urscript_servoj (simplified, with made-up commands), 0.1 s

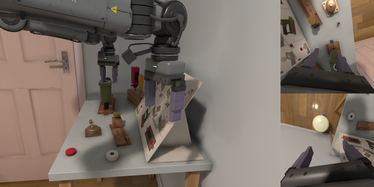R joints -31 2 -3 120 6 -89 -2, 253 -240 240, 0 0 -100, 0 100 0, 94. L joints -22 0 0 108 6 -86 33, 301 253 202, 0 0 -100, -62 78 0, 54. Torso joints 730. Base. Camera -11 -576 414, 49 82 -31, 86 -51 2
right: servoj([-0.5387, 0.0298, -0.0530, 2.0922, 0.0963, -1.5530, -0.0356])
right: rq_move(0)
left: servoj([-0.3786, -0.0018, -0.0061, 1.8808, 0.1077, -1.5029, 0.5710])
left: rq_move(109)
set_torso([0.730])
set_base([0.000, 0.000, 0.0000])

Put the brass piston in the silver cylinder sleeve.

left: servoj([-0.3685, 0.0427, -0.1733, 1.8097, 0.1719, -1.4375, 0.6801])
